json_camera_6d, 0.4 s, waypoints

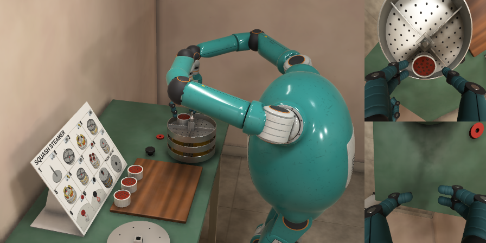R 40 -86 2176, -3 87 49, -100 2 -10, 45, tips 0 -32 130, 12 31 131, -12 31 131. L 7 -40 1968, -3 87 49, -83 26 -49, 68, tips 0 43 146, 12 -41 147, -12 -42 147. Base. Camera 1097, 2 -87 -49
{"right": {"position": [0.040, -0.086, 2.176], "rotation": [0.095, 0.487, -0.868, -0.995, 0.022, -0.096], "gripper": 0.045, "thumb": [0.000, -0.032, 0.130], "index": [0.012, 0.031, 0.131], "middle": [-0.012, 0.031, 0.131]}, "left": {"position": [0.007, -0.040, 1.968], "rotation": [0.557, 0.424, -0.714, -0.830, 0.257, -0.495], "gripper": 0.068, "thumb": [0.000, 0.043, 0.146], "index": [0.012, -0.041, 0.147], "middle": [-0.012, -0.042, 0.147]}, "base": [0.000, 0.000, 0.000]}

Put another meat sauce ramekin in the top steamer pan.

{"right": {"position": [0.040, -0.086, 2.176], "rotation": [0.094, 0.488, -0.868, -0.995, 0.022, -0.096], "gripper": 0.046, "thumb": [0.000, -0.032, 0.130], "index": [0.012, 0.030, 0.131], "middle": [-0.012, 0.031, 0.131]}, "left": {"position": [-0.034, -0.026, 1.910], "rotation": [0.569, 0.417, -0.709, -0.822, 0.256, -0.509], "gripper": 0.078, "thumb": [0.000, 0.048, 0.146], "index": [0.012, -0.047, 0.147], "middle": [-0.012, -0.047, 0.147]}, "base": [0.000, 0.000, 0.000]}
